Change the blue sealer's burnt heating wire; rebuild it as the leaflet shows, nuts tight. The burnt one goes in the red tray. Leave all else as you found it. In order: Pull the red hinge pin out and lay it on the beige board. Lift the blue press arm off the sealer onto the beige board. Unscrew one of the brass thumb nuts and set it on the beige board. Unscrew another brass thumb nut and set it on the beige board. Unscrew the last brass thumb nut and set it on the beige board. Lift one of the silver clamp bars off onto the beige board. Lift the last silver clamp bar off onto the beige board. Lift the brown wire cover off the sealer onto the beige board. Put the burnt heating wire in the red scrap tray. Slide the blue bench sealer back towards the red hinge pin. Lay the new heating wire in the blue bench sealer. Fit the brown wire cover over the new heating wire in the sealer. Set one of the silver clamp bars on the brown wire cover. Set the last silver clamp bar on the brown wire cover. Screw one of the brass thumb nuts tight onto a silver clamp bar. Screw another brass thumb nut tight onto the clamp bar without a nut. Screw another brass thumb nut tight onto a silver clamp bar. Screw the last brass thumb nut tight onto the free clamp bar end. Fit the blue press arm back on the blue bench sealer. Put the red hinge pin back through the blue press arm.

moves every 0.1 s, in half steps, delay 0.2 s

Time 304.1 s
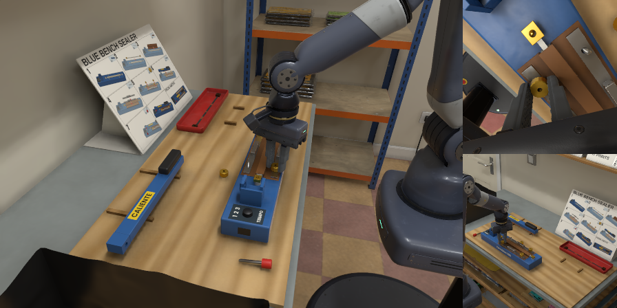C533 R527617421500600500435500576021e592505417

R502498500500570500500
hold
hold
hold
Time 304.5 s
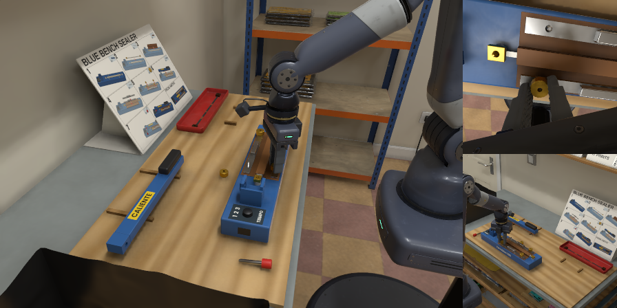C533 R527618421500600500483500599021e592505417

R502498502500500500510
hold
hold
R502500500
R502498500500474500500
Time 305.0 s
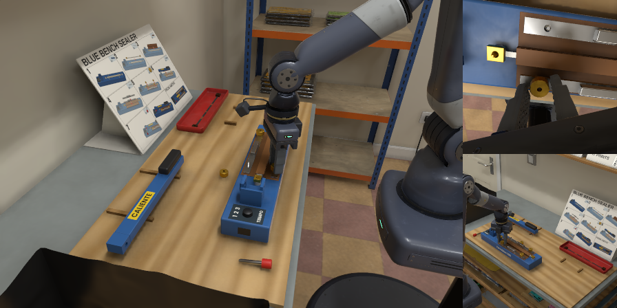C533 R527617421500600500483500599031e592505417

R502492500500426500500
R500490502500392500500
R500494502500382500500
R500498502500382500500
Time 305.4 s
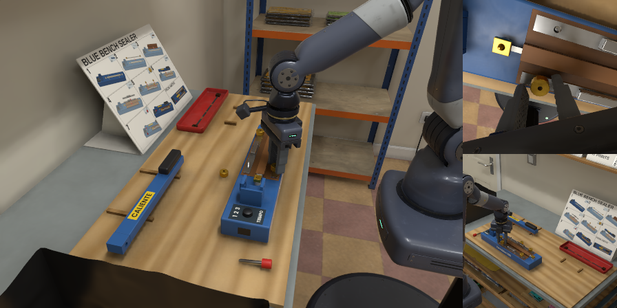C533 R527616421500600500449499586031e593505417

R502500500500382500500
R502500500500382498500
R502500500500384498500
R500500502498382500500
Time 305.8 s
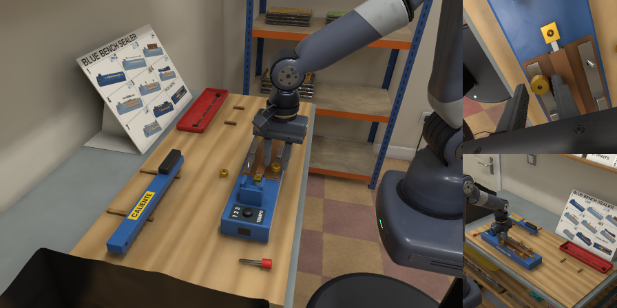C533 R527616421500600501401500514031e593505417

R502500502498382500500
R502498502500382500500
R502498500500382500500
R500500500500382500500
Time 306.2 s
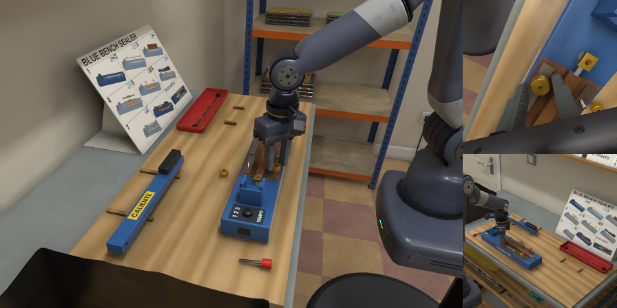C533 R527616421500600500428500431031e593505417

R500500500500384500500
R502498500500382500500
R502498502498382500500
R502500502498382500500
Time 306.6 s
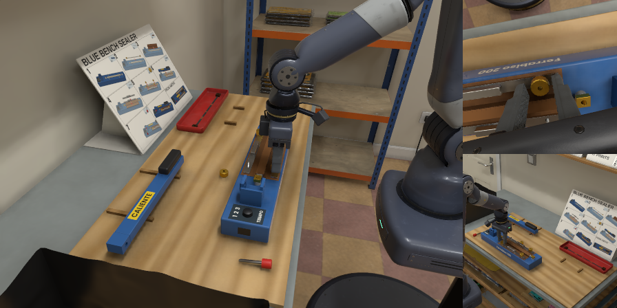C533 R527616421500600500509500400031e593505417

R500500502500382500500
R500500500500382500500
R502498500500384500500
R502498502500384500500
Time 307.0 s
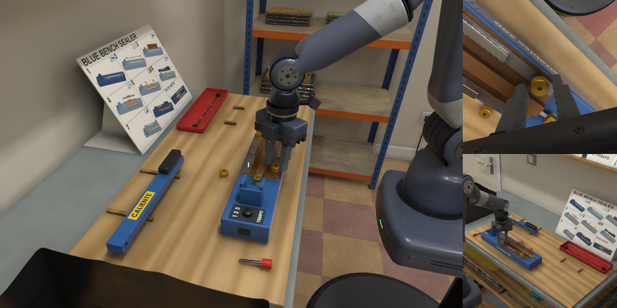C533 R527616421500600500584500445031e592505417

R502500502500380502500
R500500500500380502500
R502498500500382500500
R502502502500382500500
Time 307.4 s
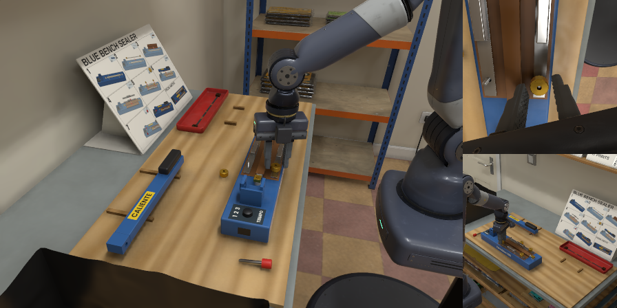C533 R527616421500600500595500531031e593505417

R500506502500384500500
R500506500500410500481
R502504500500456500500
hold
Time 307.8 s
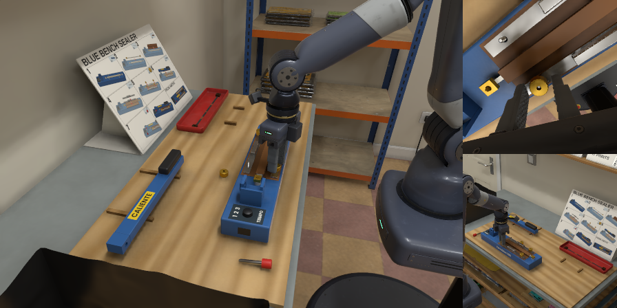C533 R527617421500600500538500592030e592505417

hold
R502500502498528500500
R502500502500576500500
R502500502500608500500
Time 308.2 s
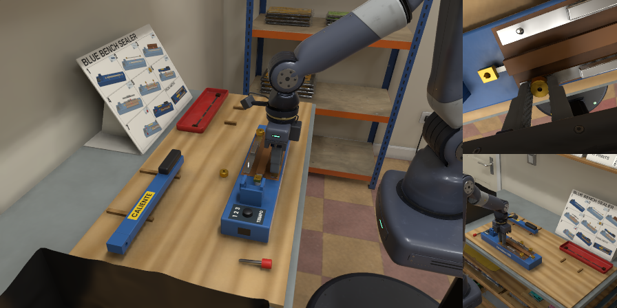C533 R527617421500600500535500594021e592505417

R502500502500616500500
R502500502500618500500
R502500502500618500500
R502500502500618500500
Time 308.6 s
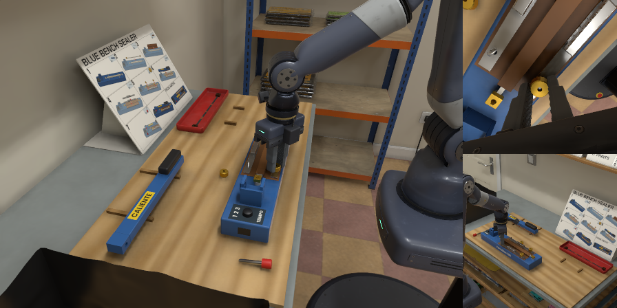C533 R527617421500600500589500546021e592505417

R502500502500618500500
R502500502500618500500
R502500502500620500500
R504500502500618500500
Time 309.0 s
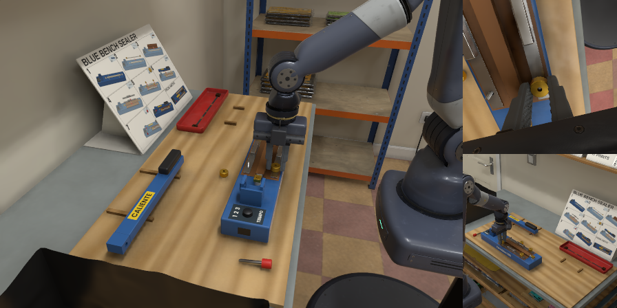C533 R527617421500600500591500459021e592505417

R504500502500616498500
R504500502500616498500
R504500502500618500500
R504500502500618500500
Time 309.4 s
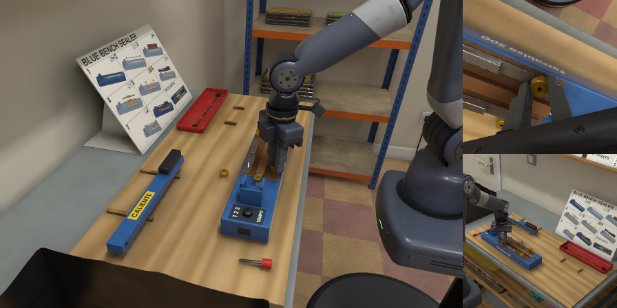C533 R527617421500600500525500403021e592505417

R504500502500618498500
R504500500500618498500
R504500500500618500500
R504500500500618500500
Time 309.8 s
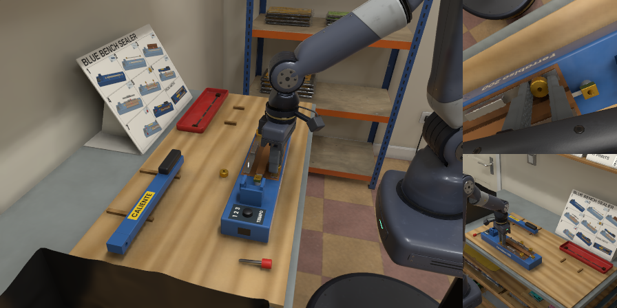C533 R527617421500600500440500420021e592505417

R504500500500616500500
R504500500500618500500
R504500500500618500500
R502500500500618500500
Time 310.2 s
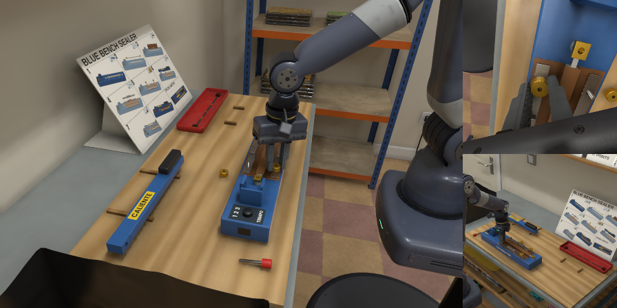C533 R527618421500600500400500497021e592505417

R502500500500618500500
R502500500500618500500
R502500500500618500500
R502500500500592500500
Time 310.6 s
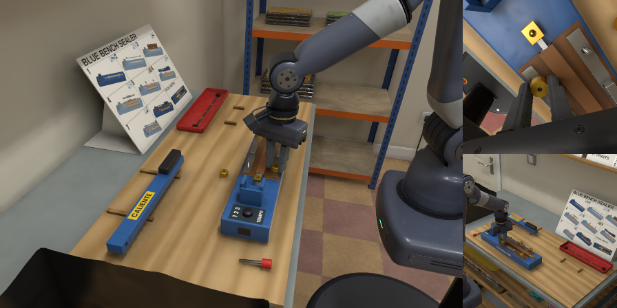C533 R527618421500600500435500576021e592505417

R502500500500542500500
R502500500500512500500
hold
hold
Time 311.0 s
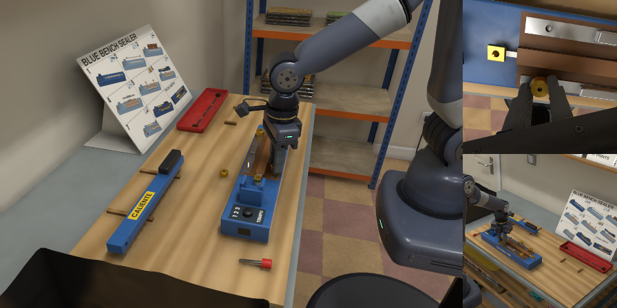C533 R527618421500600500483500599021e592505417

R502500500500498500510
hold
hold
hold
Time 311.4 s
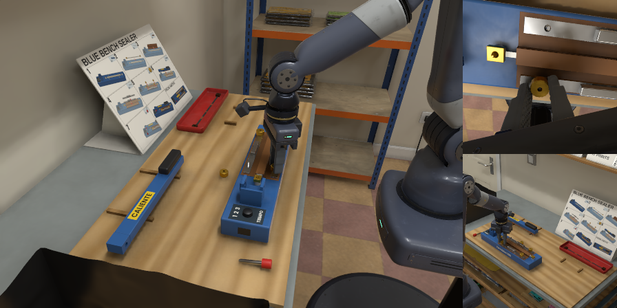C533 R527618421500600500483500599031e592505417

R500496502500478500500
R500492502500436500500
R502490502500408500500
R502494502500398500500
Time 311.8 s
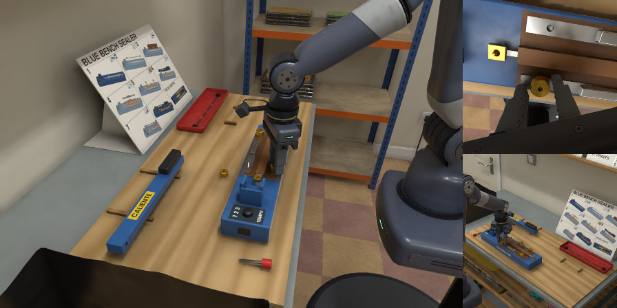C533 R527617421500600500462500592031e592505417

R500498500498398500500
R500500500498398500500
R502500502500396500500
R502500502500398500500
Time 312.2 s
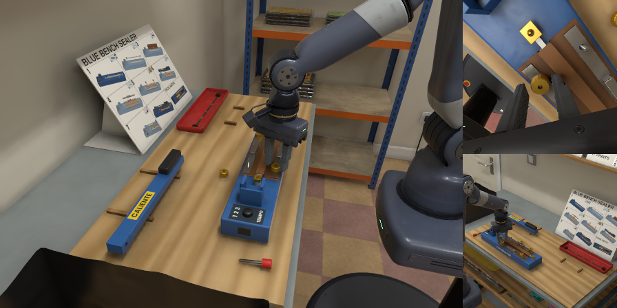C533 R527616421500600500412500547031e592505417

R502500500500398500500
R502500500500398500500
R500498500500398500500
R500498502498398500500
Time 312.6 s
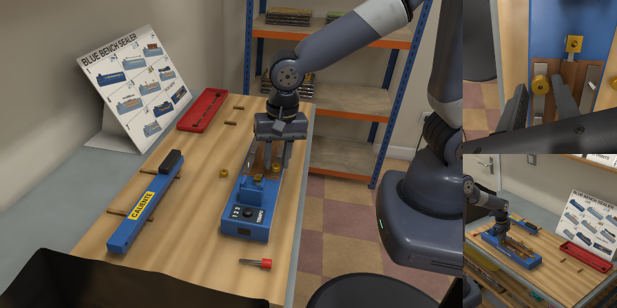C533 R527616421500600500404500471031e592505417

R502502502498396500500
R502508502500398500500
R502508500500422500481
R502502500500462500500
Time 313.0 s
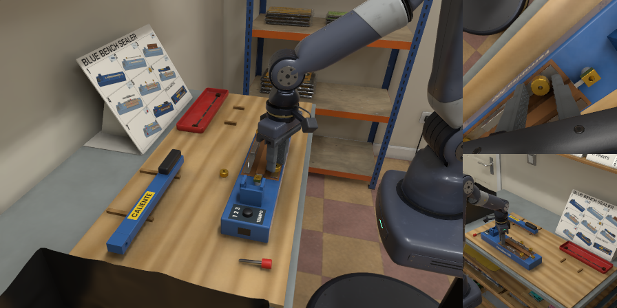C533 R527617421500600500452500412031e592505417

hold
hold
hold
hold
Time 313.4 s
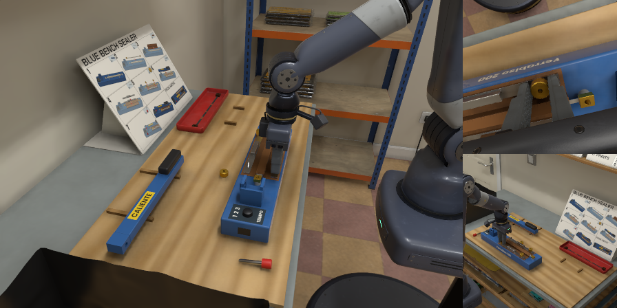C533 R527618421500600500477500403022e592505417

R500498502500524500500
R500498502500566500500
R500498502500594500500
R500498502500602500500
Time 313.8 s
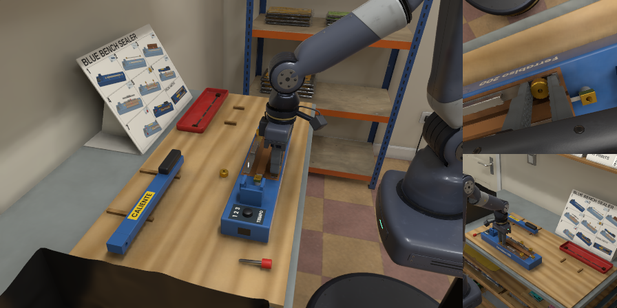C533 R527618421500600500455500411021e592505417

R500498502500604500500
R502498502500604500500
R502498502502602500500
R502498504500602500500
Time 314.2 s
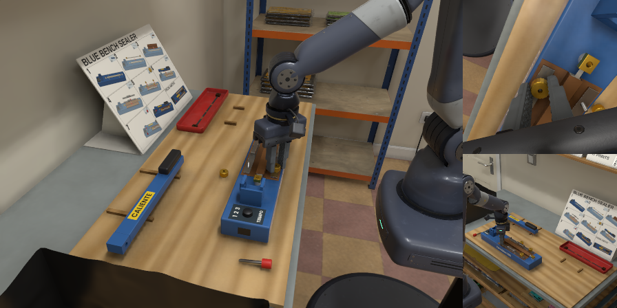C533 R527618420500600500405500468021e592505417

R502498504500602500500
R502498504500602498500
R504498504500602498500
R504498502502604498500
